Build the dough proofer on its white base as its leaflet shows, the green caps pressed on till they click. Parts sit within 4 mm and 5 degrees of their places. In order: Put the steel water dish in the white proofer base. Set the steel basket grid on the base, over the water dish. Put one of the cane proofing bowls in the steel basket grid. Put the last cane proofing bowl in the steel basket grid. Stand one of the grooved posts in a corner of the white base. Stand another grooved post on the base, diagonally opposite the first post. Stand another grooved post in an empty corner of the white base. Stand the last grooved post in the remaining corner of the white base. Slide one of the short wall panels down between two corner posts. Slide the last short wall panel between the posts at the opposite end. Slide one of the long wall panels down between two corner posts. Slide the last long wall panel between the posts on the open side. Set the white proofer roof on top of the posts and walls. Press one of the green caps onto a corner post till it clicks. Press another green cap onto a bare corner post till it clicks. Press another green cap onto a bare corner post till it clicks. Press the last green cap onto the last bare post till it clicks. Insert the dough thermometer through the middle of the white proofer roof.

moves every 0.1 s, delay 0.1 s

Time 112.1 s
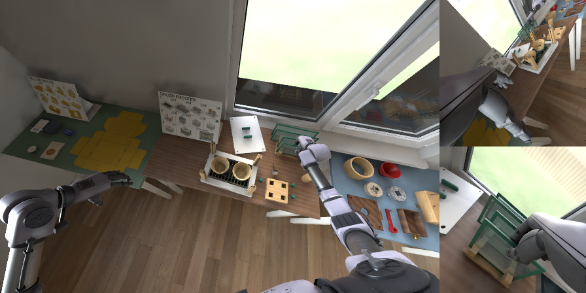C564 R615702352502599510514490599000t515540624i521554625m505552625r489540564l473537557e606638244 L397647274500600500433500426096t515512623i526395624m505394625r484394622l460398603e387621181 E483563

R500474501i498476488
R499463499500498500500t507540475r500500497l500500498
R494460495500495500500l500500498
R478462485500485500500r500501497l500501498
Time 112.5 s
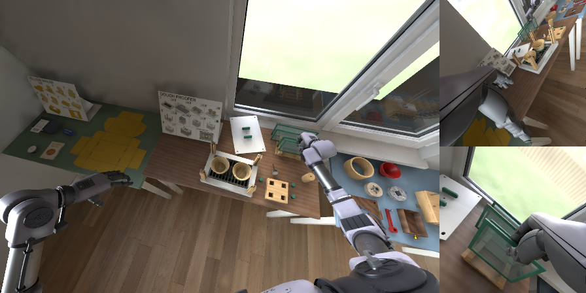C564 R615691352502599510512489599000t515541623i521554625m505551625r489540560l473537555e612635243 L397647274500600500433500426096t515512623i526395624m505394625r484394622l460398603e387621181 E483563

R460466475500474500500
R450470468499467501500
R447470467499464501500i498476487r500501498l500501498
R448470468499465501500
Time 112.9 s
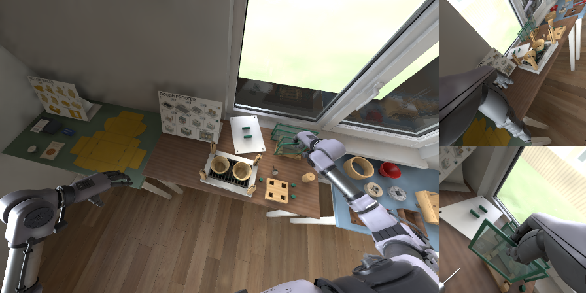C564 R599678342498599510476490597000t515541623i521554625m505551625r488541558l473538553e626623236 L397647274500600500433500426096t515512623i526395624m505394625r484394622l460398603e387621181 E483563

R447469467499465501500
R448470467499465501500
R449470468499465501500r500501499l500501499
R449470468499465501500
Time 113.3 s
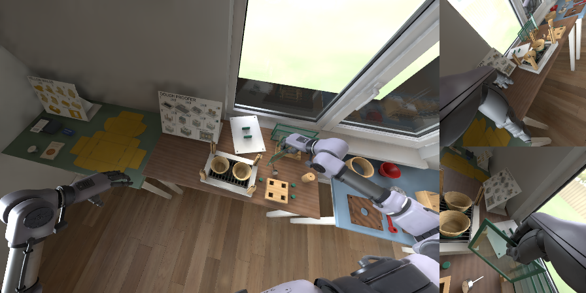C564 R577665328494600508433490574000t515540623i521553625m505551625r488542556l473539551e637604238 L397647274500600500433500426096t515512623i526395624m505394625r484394622l460398603e387621181 E483563

R449470468499465501500
R448469468499465501500
R451474470499468501500
R464495479500476501500
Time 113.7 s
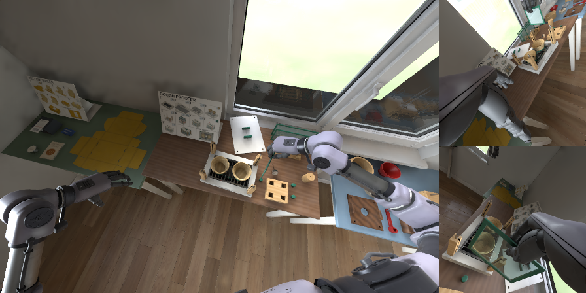C564 R556653314491600504406491534000t515540623i521553625m505551625r488543555l472540550e637602243 L397647274500600500432500426096t515512623i526395624m505394625r484394622l460398603e387621181 E483563

R480517489500486501500
R492522496
R497515499
R500507501
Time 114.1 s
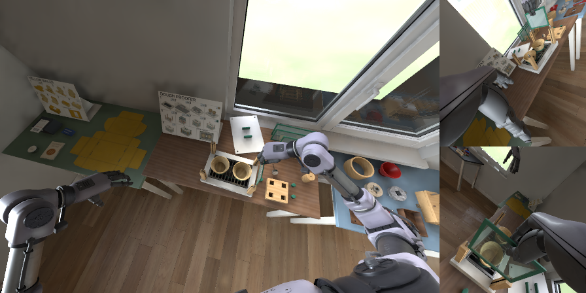C564 R549658310490599502402490517000t515540623i521553625m505551625r488543555l472540550e623624241 L397647274500600500433500426096t515512623i526395624m505394625r484394622l460398603e387621181 E483563

hold
R500500500
hold
R500499500500499501500
R500501499500499503500
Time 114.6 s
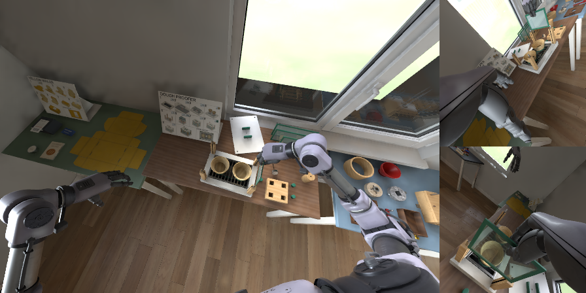C564 R549659310490599502402490517000t515540623i521553625m505551625r488543555l472540550e622627241 L397647274500600500433500426096t515512623i526395624m505394625r484394622l460398603e387621181 E483563

R500503499500499506500
R499504499
R500503500
hold
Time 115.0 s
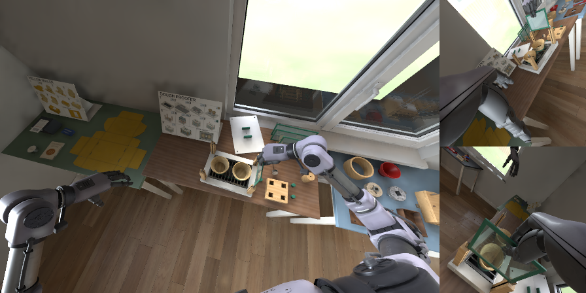C564 R548660309484599502402484515000t515540623i521553625m505551625r488543555l472540550e624624240 L397647274500600500433500426096t515512623i526395624m505394625r484394622l460398603e387621181 E483563

R500502500
R500502500
R500503500
R500505500
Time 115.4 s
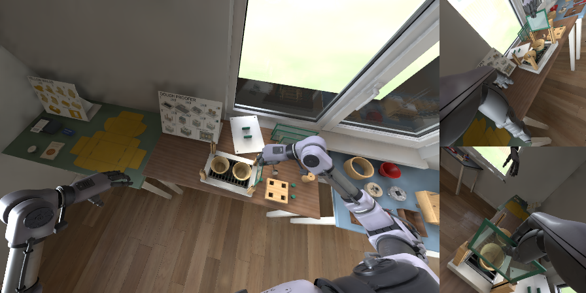C564 R548661309484599502402484515000t515540623i521553625m505551625r488543555l472540550e623625240 L397647274500600500433500426096t515512623i526395624m505394625r484394622l460398603e387621181 E483563

R500506500
R500504500
hold
R500500500
